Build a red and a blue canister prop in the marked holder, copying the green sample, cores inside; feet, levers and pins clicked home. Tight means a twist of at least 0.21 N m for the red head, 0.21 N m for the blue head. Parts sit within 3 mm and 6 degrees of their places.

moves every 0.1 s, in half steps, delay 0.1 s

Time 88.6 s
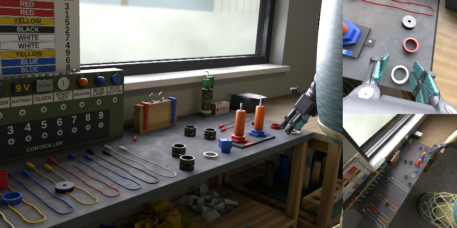C514 R621596611465586536572500569060e676431581

R501504502500500500460
R500504503500500500490
R501496502500500500490
R500476503500500500490
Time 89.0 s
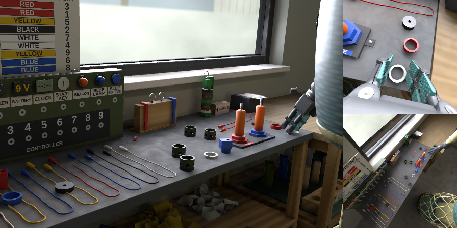C514 R621596611465586537572500569043e677432581

R490452497
R469430486
R449418477
R433416469
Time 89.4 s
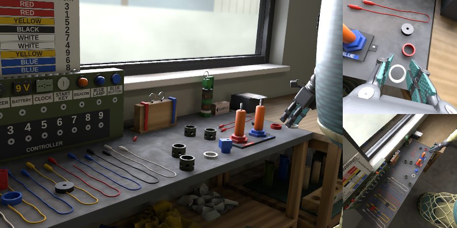C514 R618586610465586537572500569043e669417579

R424418465e446430483
R423420464e451438480
R423420464
R427426465
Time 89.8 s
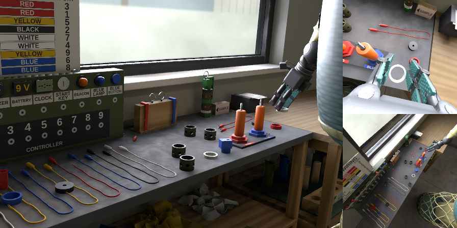C514 R603568604466587537572500569043e652399573

R431440470
R435464475
R442486482
R460500491
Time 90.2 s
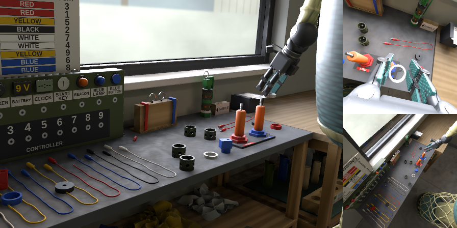C514 R587557595466586537572499569043e638391569

R480510500
hold
hold
R497494492
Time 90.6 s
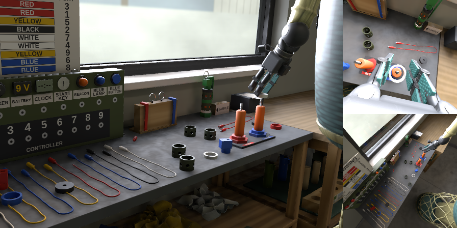C514 R584558596465587536572500569043e636392570

hold
hold
R496518495
R502538499
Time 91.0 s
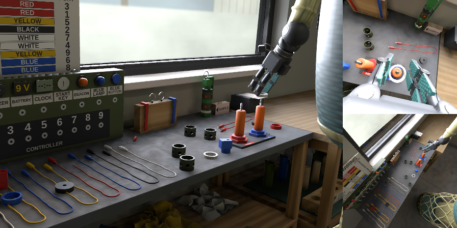C514 R583558594466586537572499569043e635393571

R504546505
R505546506
R501540502
R498536494
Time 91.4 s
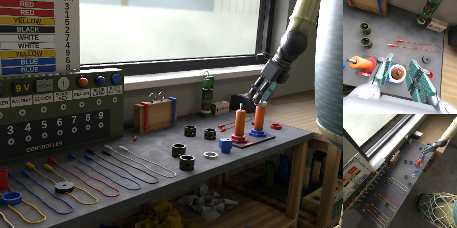C514 R583568595465587536572500569043e635402577

R497550492
R497570492e506580541
R499574496
R499566496
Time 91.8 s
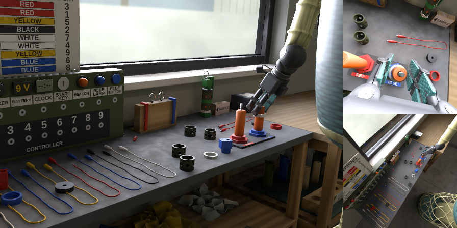C514 R583580595466586538572498569043e633416584

R502552496
R499534496
R498514497
hold
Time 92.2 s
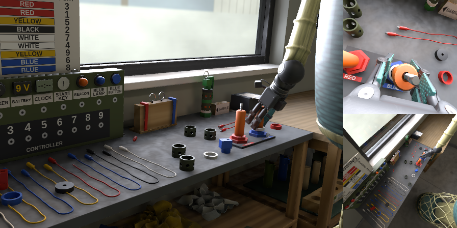C514 R583590595465586537572500569043e634424588

R499500496
hold
R500500500500500500500
hold
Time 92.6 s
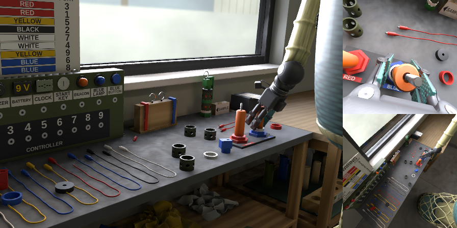C514 R583590595465586537572499569043e634424588

hold
hold
R499500498500500500537
hold
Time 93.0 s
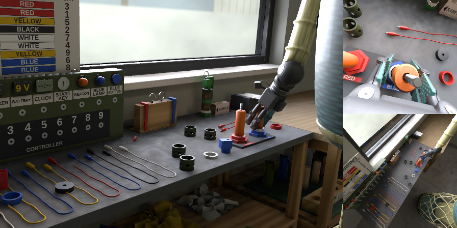C514 R583590595465586537572499569043e634424588

hold
hold
R500496497
R499480496
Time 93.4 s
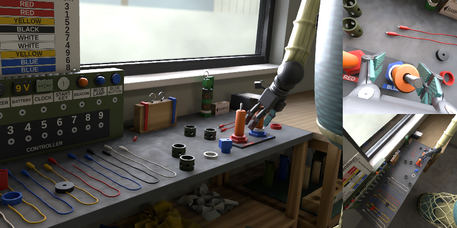C514 R583590595465586537572500569080e634424588

R495460494
R490432490500496500500
R488408484500494500500
R486402483500492500500
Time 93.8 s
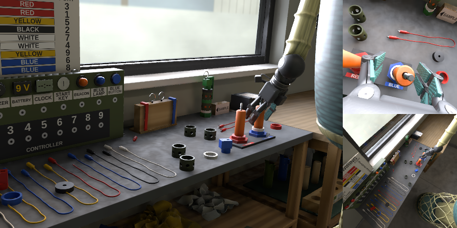C514 R582579594465586536571500571080e634410582

R486410483500492500500
R480430478500488500500
R471452469500484500500e498456471
R455474452500474500500e486480485
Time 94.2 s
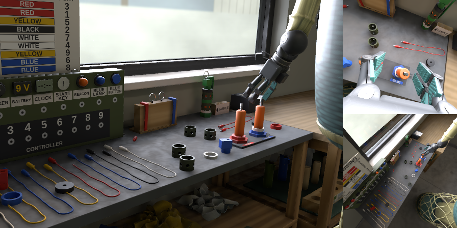C514 R579561589462586533565500576080e634395573

R439490431500464500500e473494498
R432498419500460500500e462504504
R430498417500458500500e460506504
R433498421500460500500e458506502
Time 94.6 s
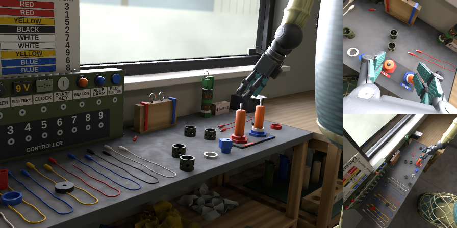C514 R566559574455586522543499590080e626395572

R438500424500462500500e457508503
R443514430498464501500e453522511
R445532436498466501500e446540519
R446552438498468501500
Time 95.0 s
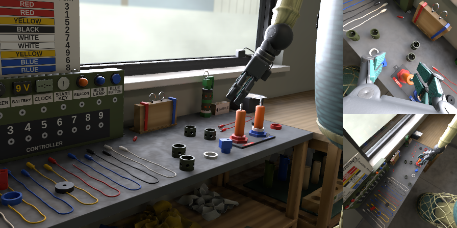C514 R553561558451586509517499599080e613399574

R448566437498468501500
R448570437498468501500
R448570437500466500500
R452564441500470500500
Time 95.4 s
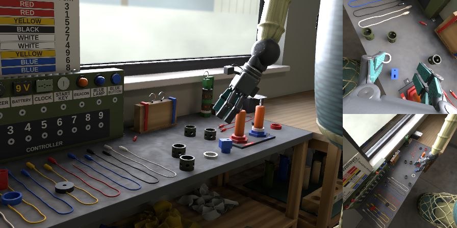C514 R542575544450587496492500600080e594414578

R458556449498474501500
R469542463498480501500
R480528475498488501500
R490514487501494502500
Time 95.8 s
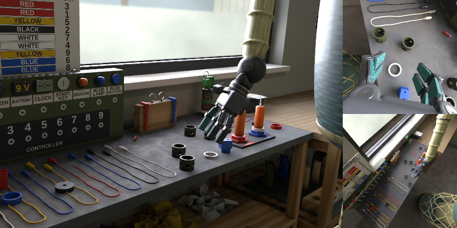C514 R533587534451586487475500597080e583424578

hold
R500500497
hold
hold
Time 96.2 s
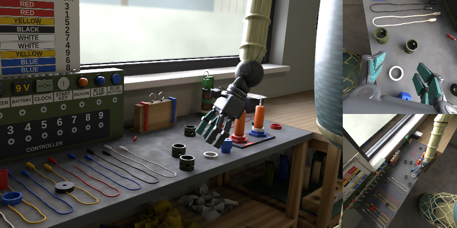C514 R533588533451586487473499596080e581425578

hold
R500500500
R502500503
R505502503
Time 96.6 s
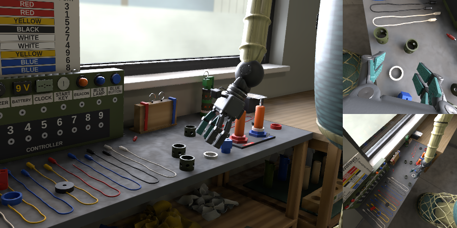C514 R533588533451586487473499596080e582425578

hold
R500500500
hold
hold
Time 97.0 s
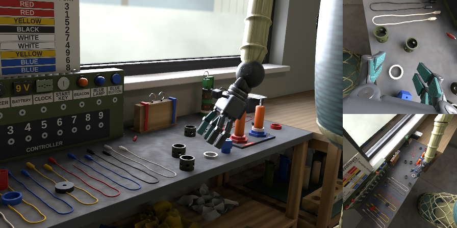C514 R534588534451586487473499596080e583425579

R499512498500500500480
R497526500
R497536500
R497536500e497540512
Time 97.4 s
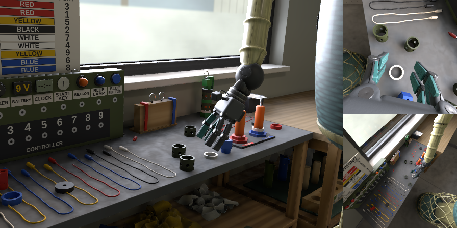C514 R533592534451586487473500596060e580430579

R500528497e501532512
R502518499e497520505
R500508500500500500500e496508501
hold
